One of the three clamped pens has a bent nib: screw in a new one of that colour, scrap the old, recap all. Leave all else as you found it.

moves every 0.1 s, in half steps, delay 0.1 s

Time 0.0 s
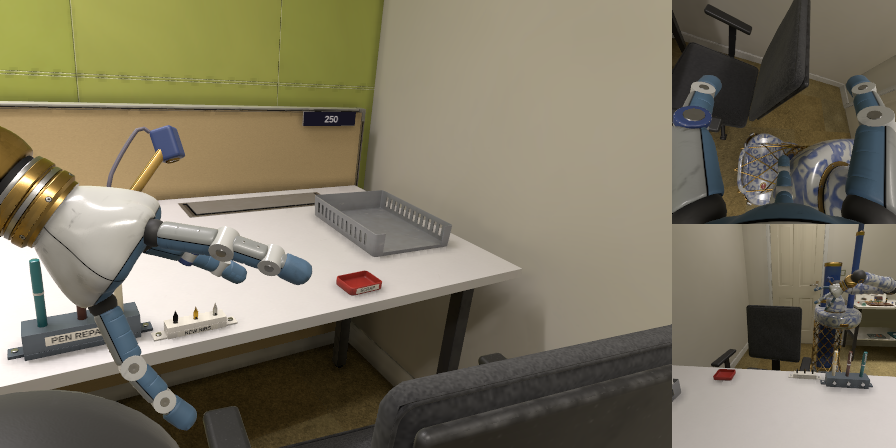C519 R487551338582556515520498402142t500418647i571541647m429541647e400533257

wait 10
R500498500t500506500i495497500m505497500
Rt500512500i490494500m510494500
R500498500t500511500i490494500m510494500
Rt500509499i491495499m509495499
Rt500506500i491495500m509495500
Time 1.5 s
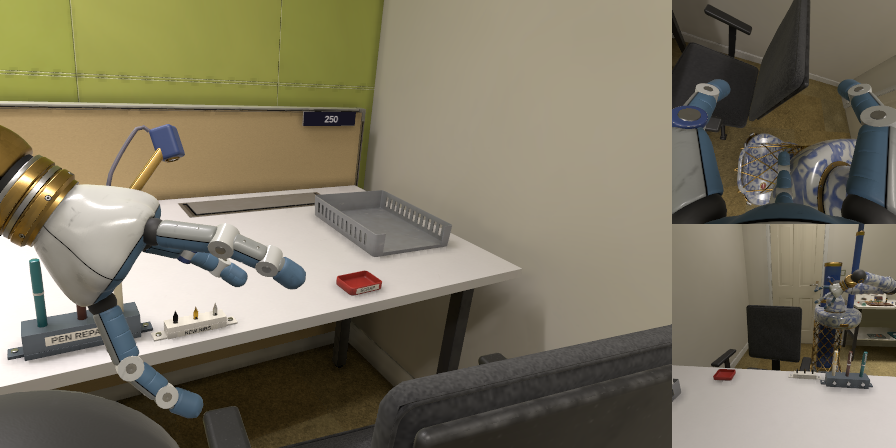C519 R487550338582556515520498402126t500429647i562535647m438535647e400533257

Rt500505500i490495500m510495500
Rt500506500i490494500m510494500
Rt500507500i490494500m510494500
Rt500508500i490494500m510494500 B501501499
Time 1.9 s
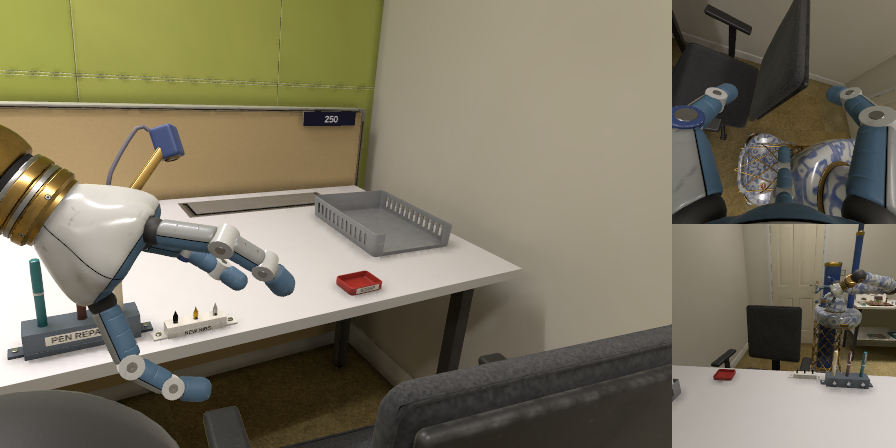C519 R487550338582556515520498402104t500436647i550529647m450529647e400533257

Rt500508500i490494500m510494500 B505503495
Rt500508500i490494500m510494500 B511507488
Rt500508500i490494500m510494500 B518512481
Rt500508500i489494500m511494500 B524517474
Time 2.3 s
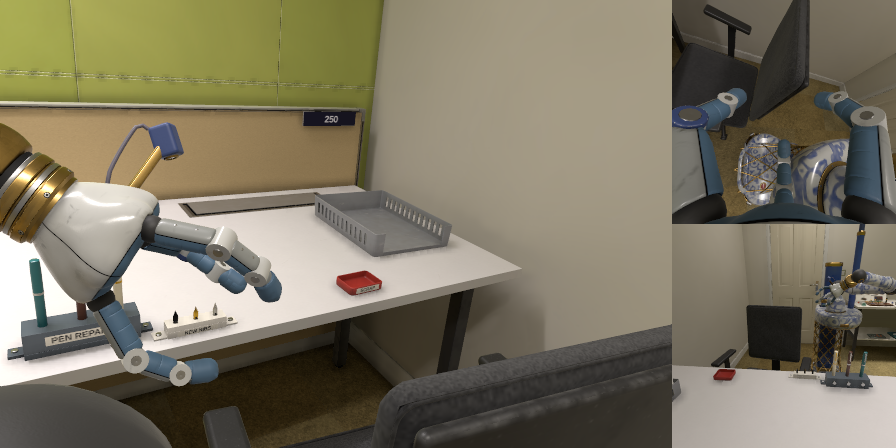C519 R486550339582556514518498402079t500446647i539522647m461522647e398533260

Rt500510500i489494500m511494500 B529520469
Rt500512500i489494500m511494500 B534523463
Rt500512500i490494500m510494500 B539526458
Rt500512500i495497500m505497500 B543528455
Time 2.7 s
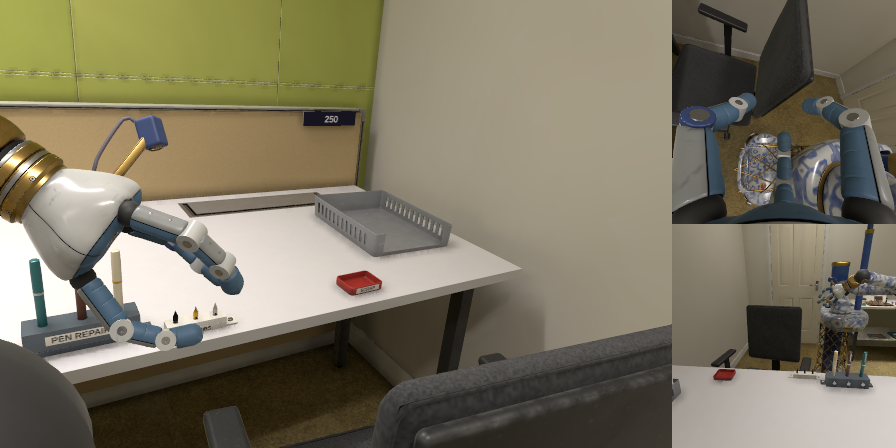C519 R479550345583556506509498400052t500458647i526515647m474515647e384533275

Rt500513500i496497500m504497500 B545529453
Rt500512500 B547530450
Rt500506498i490494496m510494496 B548531449
Rt500502500i499500500m501500500 B548531450
